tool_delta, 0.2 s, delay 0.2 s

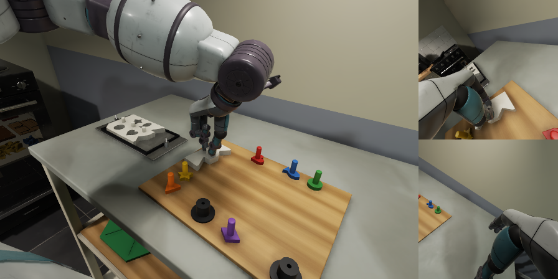R 388 131 99, 0 100 1, 60 0 80, 119, tips 21 -14 152, 30 130 154, 6 130 155. L 4 314 493, 0 100 0, 68 0 -74, 0, tips 22 -43 153, 24 -71 155, 9 -54 83. Camera 362, 1 51 86, 100 -3 0

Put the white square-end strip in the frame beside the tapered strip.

R500500500t500500500i500500500m500500500 L497492479500500516500t501492498i502508497m500499496
